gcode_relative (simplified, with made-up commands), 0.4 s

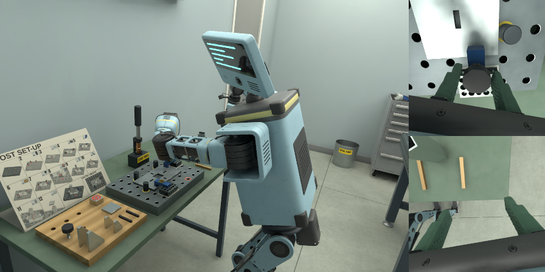R 346 -436 208, 14 2 -99, 14 -99 0, 81. L 523 -75 73, 0 0 -100, 94 -33 0, 45. Base. Camera -217 1086 719, 40 -85 -35, -89 -45 6

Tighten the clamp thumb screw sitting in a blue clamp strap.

T2 G91 G1 X0.0 Y0.0 Z0.0 A0.0 B0.0 C0.2 S4.7
